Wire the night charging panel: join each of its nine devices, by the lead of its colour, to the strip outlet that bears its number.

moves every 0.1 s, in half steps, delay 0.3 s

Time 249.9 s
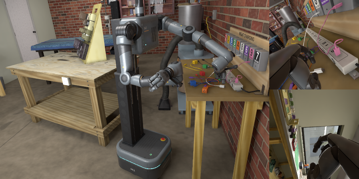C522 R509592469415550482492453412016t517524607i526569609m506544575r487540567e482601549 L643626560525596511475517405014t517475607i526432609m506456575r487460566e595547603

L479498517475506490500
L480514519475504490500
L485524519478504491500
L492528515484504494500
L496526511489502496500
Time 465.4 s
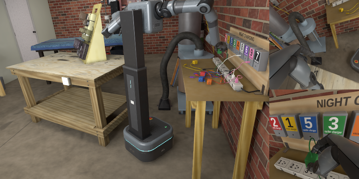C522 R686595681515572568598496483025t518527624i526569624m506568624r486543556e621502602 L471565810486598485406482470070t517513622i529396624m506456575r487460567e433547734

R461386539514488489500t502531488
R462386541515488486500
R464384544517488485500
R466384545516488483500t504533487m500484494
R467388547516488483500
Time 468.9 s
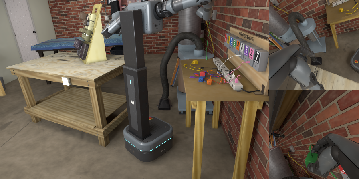C522 R665519729503532595594468508025t516527623i525569624m506568625r486543556e618488601 L471565810486598485406482470070t517513622i529396624m506456575r487460567e433547734

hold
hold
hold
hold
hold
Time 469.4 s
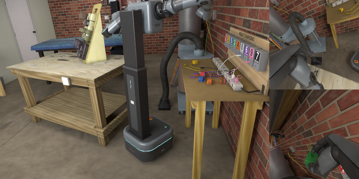C522 R665519729503532595594468508025t516527623i525569624m506568625r486543556e618488601 L471565810486598485406482470070t517513622i529396624m506456575r487460567e433547734

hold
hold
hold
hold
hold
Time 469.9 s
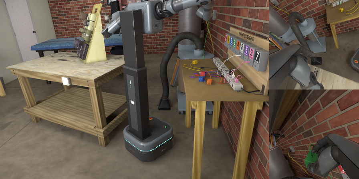C522 R665519729503532595594468508025t516527623i525569624m506568625r486543556e618488601 L471565810486598485406482470070t517513622i529396624m506456575r487460567e433547734

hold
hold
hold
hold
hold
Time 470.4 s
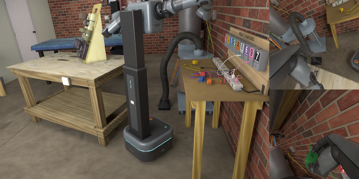C522 R665519729503532595594468508025t516527623i525569624m506568625r486543556e618488601 L471565810486598485406482470070t517513622i529396624m506456575r487460567e433547734

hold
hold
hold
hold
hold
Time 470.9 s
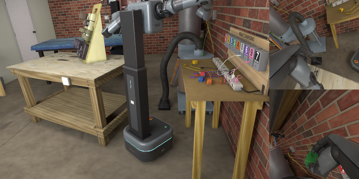C522 R665519729503532595594468508025t516527623i525569624m506568625r486543556e618488601 L471565810486598485406482470070t517513622i529396624m506456575r487460567e433547734

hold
R504516498499500503500
R508536498498500505500
R513556498498498510500
R517572494497500512500
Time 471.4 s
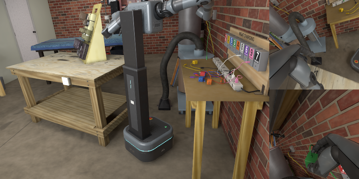C522 R665519729503532595594468508025t516527623i525569624m506568625r486543556e618488601 L471565810486598485406482470070t517513622i529396624m506456575r487460567e433547734

R524584475491506513500
R526592457485510514500e501506502
R528596447482512513500
R529598446481512511500
R530606448481514511500
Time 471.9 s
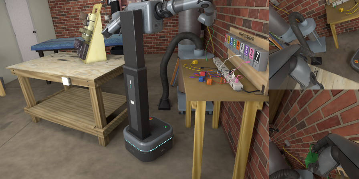C522 R670538726501537593597479507025t516527623i525569624m506568625r486543556e621493603 L471565810486598485406482470070t517513622i529396624m506456575r487460567e433547734

R532606451481514511500
R531608454481512511500
R531606454482512509500
R527600449482514509500
R525594446481514507500
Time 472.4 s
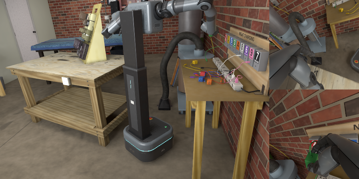C522 R679566711507553585599490498025t516527623i525569624m506568625r486543556e622497604 L471565810486598485406482470070t517513622i529396624m506456575r487460567e433547734

R520588441480512505500
R520580441480512505500
R520570439482512504500
R516562441484510503500
R516552441487508502500
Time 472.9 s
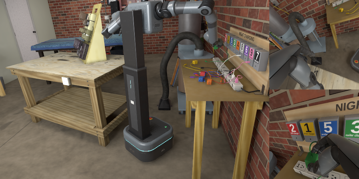C522 R687595695512569572599496487025t516527623i525569624m506568625r486543556e625506607 L471565810486598485406482470070t517513622i529396624m506456575r487460567e433547734

R512544443490506503500
R510532451492506502500
R507522459
R505514473498502501500
R503508483498502501500
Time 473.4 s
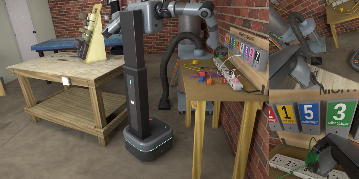C522 R691609680515576563598497480025t516527623i525569624m506568625r486543556e624510607 L471565810486598485406482470070t517513622i529396624m506456575r487460567e433547734

R501502493
hold
hold
hold
hold
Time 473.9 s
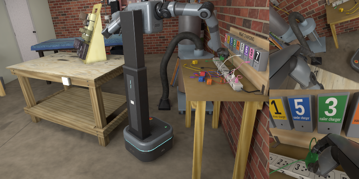C522 R691612675516577562598497479025t516527623i525569624m506568625r486543556e624511606 L471565810486598485406482470070t517513622i529396624m506456575r487460567e433547734

hold
hold
R500500500
hold
hold
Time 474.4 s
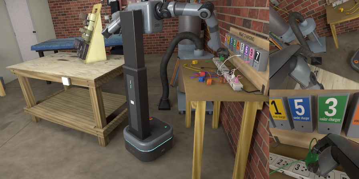C522 R691612676516577562598497479025t516527623i525569624m506568625r486543556e624511606 L471565810486598485406482470070t517513622i529396624m506456575r487460567e433547734

hold
R502502508
R502504519500498500500
R503506530502498499500
R504510536503498501500
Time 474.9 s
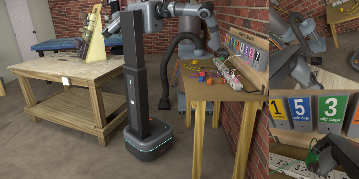C522 R692612676516577562598497479025t516527623i525569624m506568625r486543556e624511607 L471565810486598485406482470070t517513622i529396624m506456575r487460567e433547734

R502514532e514512524
R502516521500498500500e510512520
R503514510
R500514500
R499512498
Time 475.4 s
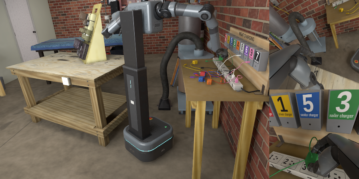C522 R692614684515576563598498480025t516527623i525569624m506568625r486543556e626514610 L471565810486598485406482470070t517513622i529396624m506456575r487460567e433547734

R500512500
R501510502
R500506500
hold
hold
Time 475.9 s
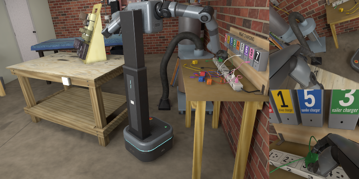C522 R692618684514576563598497481025t516527623i525569624m506568625r486543556e627518613 L471565810486598485406482470070t517513622i529396624m506456575r487460567e433547734

R500502500
hold
hold
hold
R500506500t504535486i499482495m500482493
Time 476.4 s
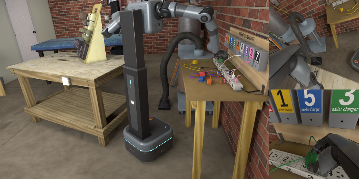C522 R692618684514576563598497481025t517527623i525569624m506568625r486543556e627518613 L471565810486598485406482470070t517513622i529396624m506456575r487460567e433547734

R500510500t504536485i498481494
R501514502
R501516502
R498520501500500500500
R501522502
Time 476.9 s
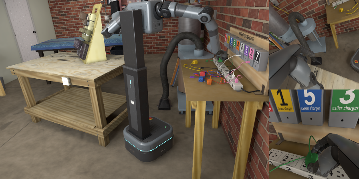C522 R692619684515576563598497481025t517527623i525569625m506568624r486543556e627518613 L471565810486598485406482470070t517513622i529396624m506456575r487460567e433547734

R501526502
R499530503
R499534503
R501534502
hold
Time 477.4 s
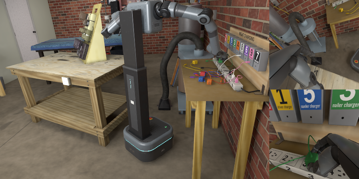C522 R692621684516576563598496480025t517527623i525569625m506568624r486543556e627521614 L470565810487598485406483470070t517513622i529396624m506456575r487460567e433547734

hold
hold
hold
R500524504
R500520504
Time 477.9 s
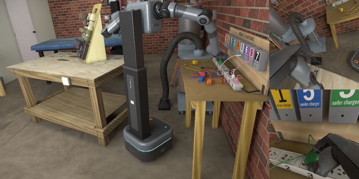C522 R692622684516576564598496480025t517527623i525568624m506568624r486543556e627522615 L470565810487598485406483470070t517513622i529396624m506456575r487460567e433547734

R501514502
R501510502
R501504502
R501500502
R500498500
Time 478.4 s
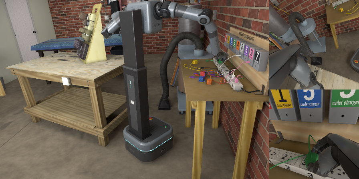C522 R692622684515576563598496481025t517527623i525568624m506568624r486543556e627522614 L471565810487598485406483470070t517513622i529396624m506456575r487460567e433547734

R500496500
hold
hold
Rt502519495i499490498m500490497
Rt501500500i500499500m500499500
Rt500499500i500501500m500501500
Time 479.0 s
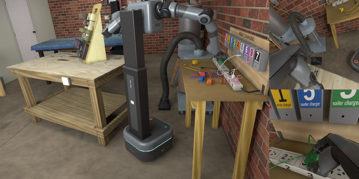C522 R692622684515576563598497481025t516526623i525569625m506568625r486543556e627521614 L471565810486598485406482470070t517513622i529396624m506456575r487460567e433547734

Rt500499500i500502500m500502500
Rt500499500i500502500m500502500
R498498501t500498500i500503500m500503500
Rt500491500i501508500m500508500r500499504
Ri501508500r500499505
Ri500505500r500499505
Rt501498500i500501500r500499506
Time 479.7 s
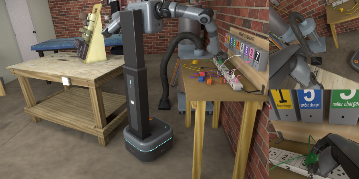C522 R692621684515576563598497481033t516523624i526572625m506572625r486543556e627520614 L471565810486598485406482470070t517513622i529396624m506456575r487460567e433547734

Rr500499505
Rr500499504
R500500500
Rr500500501
hold
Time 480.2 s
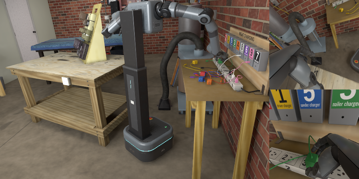C522 R692622684515576563598497481047t517515624i526578625m506578625r487541564e627520614 L471565810486598485406482470070t517513622i529396624m506456575r487460567e433547734

hold
R499498498
R498492496
R497484490
R497476484
R496470482
R496468482
R497472484
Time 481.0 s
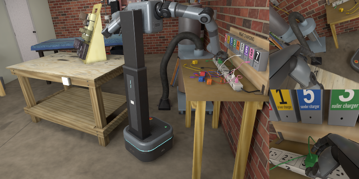C522 R692620683515576563598497481047t517515624i526578625m506578625r487540566e627519613 L471565810486598485406482470070t517513622i529396624m506456575r487460567e433547734

R497482488
R499490494
hold
hold
hold
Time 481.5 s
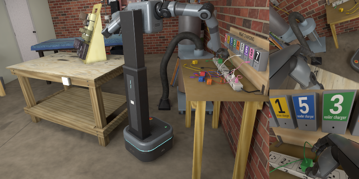C522 R691613679515576563598497481047t517515624i526578625m506578625r487540566e625512608 L471565810486598485406482470070t517513622i529396624m506456575r487460567e433547734

R494498501
R489494501
R482486504
R474482506
R464476508
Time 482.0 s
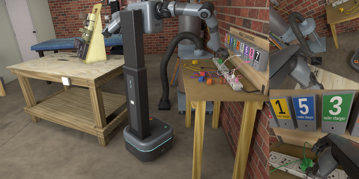C522 R690612679515576563598497481047t517515624i526578625m506578625r487540566e625511607 L471565810486598485406482470070t517513622i529396624m506456575r487460567e433547734

R456472510
R454470511
R456470510
R461474508
R470480506
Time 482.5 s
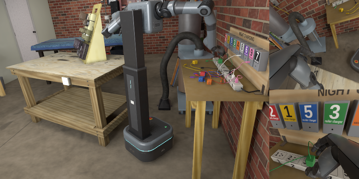C522 R680605681515577563598497481047t517515624i526578625m506578625r487540566e622505604 L471565810486598485406482470070t517513622i529396624m506456575r487460567e433547734

R480486505
R488492503
R495496503
hold
hold
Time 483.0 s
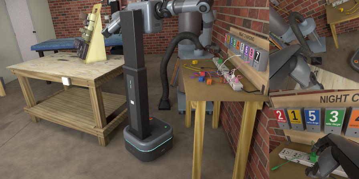C522 R673600682515577563598497481047t517515624i526578625m506578625r487540566e620501601 L471565810486598485406482470070t517513622i529396624m506456575r487460567e433547734

hold
Rt500499500i500501500m500499499
Rt500493501i501508502m500490495
Rt500483500i502518501m500474480
Rt500476499i502523499m500468462
Rt500479497i502519497m500478462
Rt500487497m500490474
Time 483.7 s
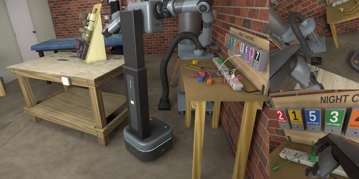C522 R673600682515577563598497481052t517509625i527587627m506567618r487540566e620501601 L471565810486598485406482470070t517513622i529396624m506456575r487460567e433547734

Rm500498486
Rm500499493
hold
Rt500506501i499495501
R499502498500496500500t500514502i499489501m500500499
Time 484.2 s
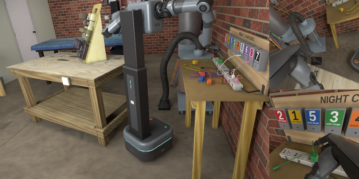C522 R673600682515577563598497481070t517488622i529605624m506544578r487540566e620501601 L471565810486598485406482470070t517513622i529396624m506456575r487460567e433547734

R496506497498490501500t500516499i499485500
R491510495496482500500t500515493i499487496
R488516493493472499500t500513487i499488490
R483520493491464500500t500512486i499487485
R479524493489458501500t500511490i499489488
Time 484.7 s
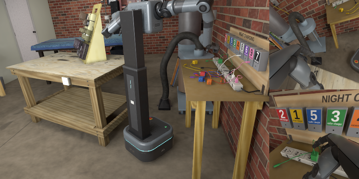C522 R672601682510577563599497488046t517504621i528590624m506544575r487540566e620501601 L471565810486598485406482470070t517513622i529396624m506456575r487460567e433547734

R480526490487456502500t500511496i499490494
R481526489487460502500t500510499i499490499e511494514
R486522489487464502500t500504500i499495500e518482524
R484520494487462500500i499495500e526480536
R481526493487454500500e532478549
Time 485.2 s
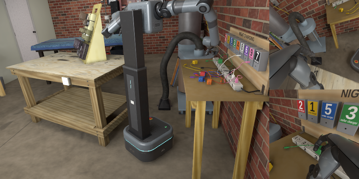C522 R666607680490582556598497522022t517520608i526573609m506544575r487540566e620501601 L471565810486598485406482470070t517513622i529396624m506456575r487460567e433547734

R476528496487448500500t500501500e539478561
R478532495485448501500t500503500
R479536499485450501500t500502500
R483542502487456500500t501503499i500495498m500500499r500500499
R487542506489466501500t500501500i500499500m500500501r500500501
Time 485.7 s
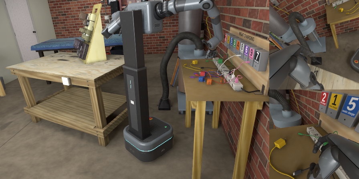C522 R659615678469588535578502563014t517524608i526567609m506544575r487540566e629496615 L471565810486598485406482470070t517513622i529396624m506456575r487460567e433547734

R491538509493476499500t501503499i500496498m500500499r500500499
R496532511496486500500t499500500i500502500m500500501r500500501
R500524509497492499500i500502500
R500516504
Ri500501501
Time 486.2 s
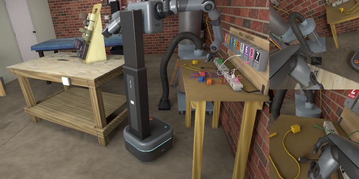C522 R656626678462591518556508582009t518528607i525563608m506544575r487540566e635502628 L471565810486598485406482470070t517513622i529396624m506456575r487460567e433547734

R500502500500500500500
hold
Rt501500500
R498500501
R498506505504500500500
R497516508512500497500
R494528512520502495500
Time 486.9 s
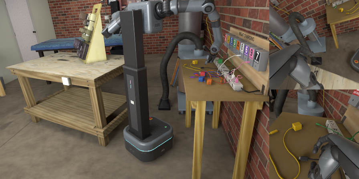C522 R656628679462591517555508583012t517527607i526566609m506544575r487540567e635504629 L471565810486598485406482470070t517513622i529396624m506456575r487460567e433547734

R495534513523504493500
R494534512522504494500
R497530508516502497500
R498524505508502498500
R498520505
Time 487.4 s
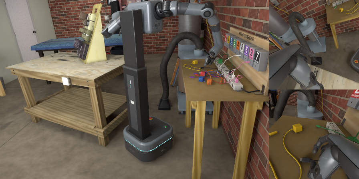C522 R655633682465589528556496583011t518527607i526566609m506544575r487540567e634514626 L471565810486598485406482470070t517513622i529396624m506456575r487460567e433547734

R498514501
R500508500
hold
Rt499500501
Rt498499501
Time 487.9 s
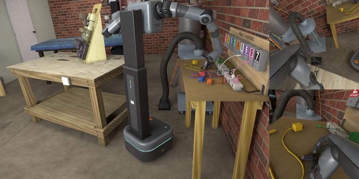C522 R655639684467587535557489581011t518527607i526566609m506544575r487540567e632522626 L471565810486598485406482470070t517513622i529396624m506456575r487460567e433547734

hold
hold
R504502498t498499501
hold
R505500497t498499501
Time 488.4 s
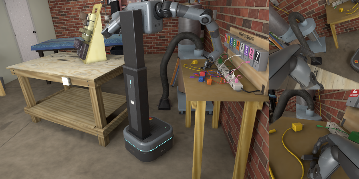C522 R655639684467587535558489581011t518527607i526566609m506544575r487540567e632522626 L471565810486598485406482470070t517513622i529396624m506456575r487460567e433547734

Rt497499501
R504500498
Rt498499501
hold
hold
